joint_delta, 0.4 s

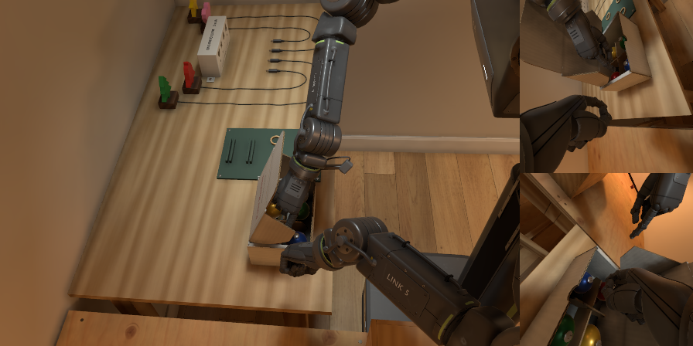R joints 57 12 -110 83 25 -41 27, 438 57 91, 25 -22 -94, 32 94 -13, 0, tips 27 66 79, 24 92 102, 4 34 54, -9 32 49, -19 31 46. L joints 3 56 -45 118 6 -52 6, 404 256 146, 27 45 -85, -68 71 16, 0, tips 28 -66 79, 24 -93 102, 5 -34 53, -9 -32 49, -19 -31 46. Torso joints 934. Base. Camera 344 646 983, 15 -61 -78, -99 -12 -10

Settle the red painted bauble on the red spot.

R385542614517312486672500t500500501i500500500m500500500r500500500l500500500 Lt500500500m500500500r500500500l500500500 B500500500
